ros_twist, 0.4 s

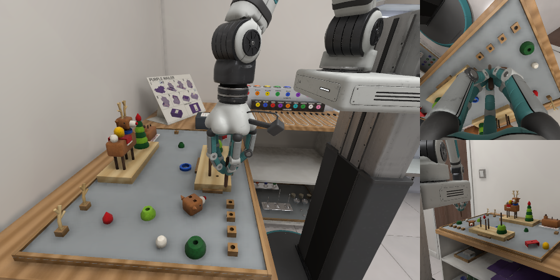R 419 290 1023, 0 0 -100, 100 -5 0, 4, tips 0 -10 147, 10 -3 147, 6 9 147, -6 8 148, -8 -3 147. Base. Camera 444 677 1249, 4 -92 -39, -100 -6 3

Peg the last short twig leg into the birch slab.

twist: {linear: {x: 0.036, y: -0.230, z: 0.000}, angular: {x: -0.01, y: 0.00, z: 0.07}}
gripper: {position: 0.000}
thumb: {thumb_x: 0.000, thumb_y: 0.000, thumb_z: 0.000}
index: {index_x: 0.000, index_y: 0.000, index_z: 0.000}
middle: {middle_x: 0.000, middle_y: 0.000, middle_z: 0.000}
ring: {ring_x: 0.000, ring_y: 0.000, ring_z: 0.000}
little: {little_x: 0.000, little_y: 0.000, little_z: 0.000}
cmd_vel: {linear: {x: 0.000, y: 0.000}, angular: {z: 0.000}}
